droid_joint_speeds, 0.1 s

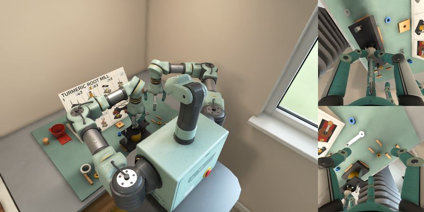R joints 89 57 -85 112 -128 115 0, 454 -302 161, 0 0 -100, -96 -27 0, 102, tips 0 -59 147, 51 30 147, -51 30 146. L joints 86 -3 -82 96 -135 122 64, 400 -110 165, 0 0 -100, 99 14 0, 18, tips 0 17 146, 15 -9 147, -15 -8 146. Torso joints 379. Base. Camera -207 390 986, 50 -56 -67, -70 -71 6

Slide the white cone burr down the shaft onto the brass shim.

[0.00, 0.00, 0.00, 0.00, 0.00, 0.00, 0.00, 0.28, 0.000, 0.000, 0.000, 0.000, 0.000, 0.000, 0.000, 0.000, 0.000, -0.06, -0.01, -0.04, -0.02, -0.03, -0.06, 0.01, 0.97, 0.000, 0.000, 0.000, 0.000, 0.000, 0.000, 0.000, 0.000, 0.000, 0.000, 0.000, 0.000, 0.00]
